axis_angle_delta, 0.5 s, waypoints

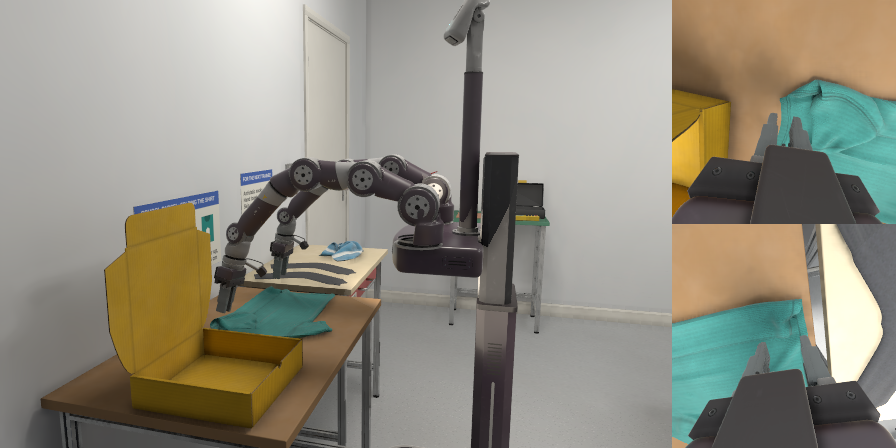R 623 -168 84, 16 0 -99, 0 -100 0, 46. L 619 256 90, 19 16 -97, 1 -99 -16, 20. Base. Camera -119 1541 580, 29 -94 -16, -96 -29 0

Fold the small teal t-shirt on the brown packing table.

right position: -3.2 0.1 4.0; rotation: -0.63 0.70 -0.33 0.2; gripper: 4.9
left position: -4.5 -2.4 4.0; rotation: -1.00 -0.10 -0.01 4.0; gripper: 3.2
base: 0.0 0.0 0.0
